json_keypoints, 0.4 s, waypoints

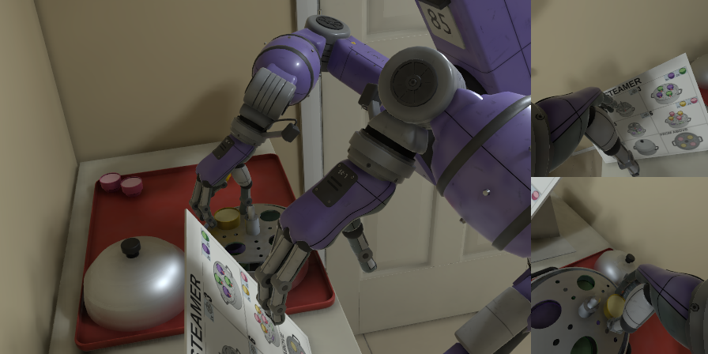R 489 -269 102, 0 0 -100, 100 1 0, 45, tips 15 16 125, 24 76 125, 6 76 126, -10 42 56. L 520 143 275, 0 0 -100, -100 0 0, 96, tips 15 12 123, 21 -106 124, 4 -106 125, -13 -107 122. Base. Camera 738 577 693, -31 -80 -51, -91 40 -7
{"right": {"points": [489.6, -268.9, 222.4, 457.2, -269.1, 102.4, 521.7, -268.7, 102.3], "thumb": [15.0, 16.4, 124.6], "index": [23.9, 75.9, 125.4], "middle": [6.2, 75.8, 125.8], "ring": [-10.0, 42.4, 55.7]}, "left": {"points": [520.0, 143.1, 394.8, 461.9, 143.1, 274.9, 577.9, 143.1, 274.8], "thumb": [15.1, 12.0, 123.1], "index": [21.1, -106.1, 124.1], "middle": [4.0, -106.2, 125.3], "ring": [-12.5, -106.9, 121.5]}, "base": [0.0, 0.0, 0.000]}

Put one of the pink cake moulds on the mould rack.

{"right": {"points": [499.9, -300.6, 248.4, 461.9, -300.1, 128.3, 538.8, -300.6, 128.5], "thumb": [15.0, 10.4, 124.5], "index": [23.9, 82.4, 125.4], "middle": [6.2, 83.3, 125.8], "ring": [-10.0, 40.0, 64.5]}, "left": {"points": [519.8, 142.8, 395.1, 461.8, 142.7, 275.1, 577.8, 142.8, 275.1], "index": [21.2, -107.0, 123.5]}, "base": [-0.4, -0.1, 0.000]}
